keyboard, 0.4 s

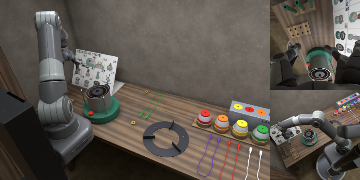R -513 728 1259, -1 100 -2, 74 2 68, 79, tips 0 -59 176, 30 124 157, 0 43 178, -30 124 157. Base. Camera 1764, -5 58 81, 100 8 0

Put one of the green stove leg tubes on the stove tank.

> a72 f23 w53 e20 x26 thumb 0 13 0 middle 0 -6 0
